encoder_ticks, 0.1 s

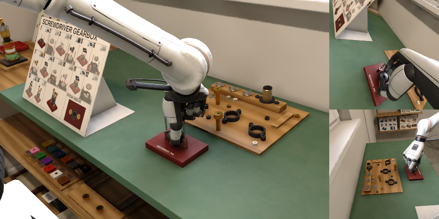R joints 24 8 121 33 60 -113, 526 -53 44, -5 7 -100, 74 68 1, 12, tips 25 43 155, 25 90 156, 9 64 89, -15 61 79, -32 60 72. Torso joints 391. Base. Camera -20 -633 566, 58 65 -49, 71 -70 -8
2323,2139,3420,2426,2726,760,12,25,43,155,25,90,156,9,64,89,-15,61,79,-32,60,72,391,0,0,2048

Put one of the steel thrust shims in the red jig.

2323,2140,3420,2427,2725,759,0,25,48,153,26,86,155,9,64,89,-15,61,79,-31,60,72,391,0,0,2048
